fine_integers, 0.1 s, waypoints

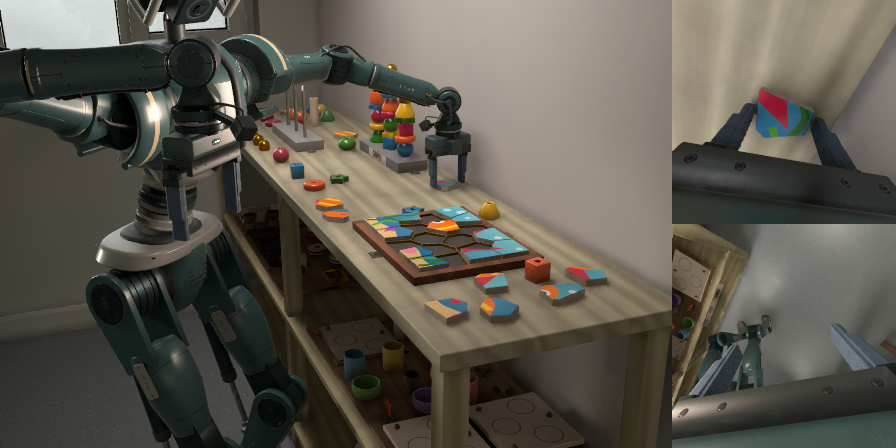R 357 -394 260, 0 0 -100, 0 -100 0, 110. L 348 660 21, 1 0 -100, 64 77 0, 72. Base. Camera 962 -1209 597, -42 84 -33, 90 44 -3
35722,-39365,26003,-31415,15,5,11000,34816,66012,2105,10695,29434,-11,7213,0,0,0

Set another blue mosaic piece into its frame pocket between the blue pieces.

35715,-39366,26001,-31414,10,6,11000,34801,66019,2149,10493,29486,-21,6013,-26,37,-5
